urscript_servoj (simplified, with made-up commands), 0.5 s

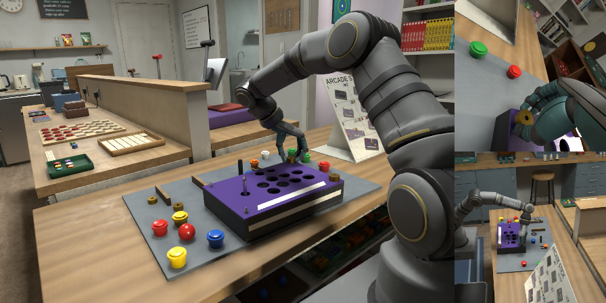R joints 25 38 26 78 -46 90 130, 502 -144 79, 1 0 -100, -51 -86 0, 18, tips 12 23 104, 21 53 105, 5 54 104. Torso joints 446. Base. Camera -64 377 358, 83 -47 -31, -51 -86 -6
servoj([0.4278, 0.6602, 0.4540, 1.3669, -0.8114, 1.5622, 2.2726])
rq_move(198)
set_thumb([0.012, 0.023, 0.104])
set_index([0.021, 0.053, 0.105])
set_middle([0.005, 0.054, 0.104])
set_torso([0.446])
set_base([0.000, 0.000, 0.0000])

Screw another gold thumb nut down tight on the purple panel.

servoj([0.3809, 0.7819, 0.4010, 1.1503, -0.7033, 1.7510, 2.4465])
rq_move(183)
set_thumb([0.012, 0.020, 0.104])
set_index([0.021, 0.056, 0.105])
set_middle([0.005, 0.057, 0.105])
set_base([0.000, 0.000, 0.0002])
